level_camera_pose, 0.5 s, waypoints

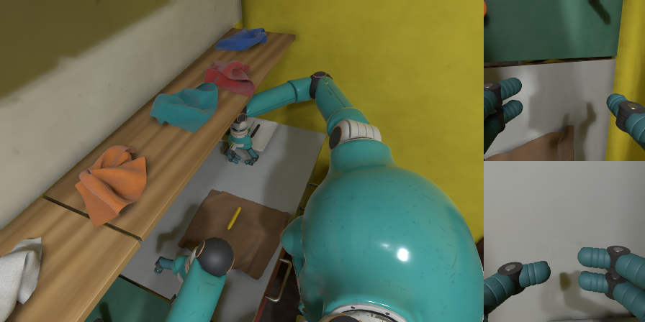R -57 795 772, 0 100 -1, -91 0 42, 22, tips 0 -20 130, 12 19 131, -12 19 131. L -220 708 288, -56 82 14, -73 -56 38, 79, tips 0 49 145, 12 -47 147, -12 -48 147. Base. Camera 1659, -5 71 70, 100 7 0
R486699443500600499409500542022t500500500i500500500m500500500 L445677322444582514427444538079t500500500i500500500m500500500 B500500500

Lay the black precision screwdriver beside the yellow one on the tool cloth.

R496700490499600500409500542023
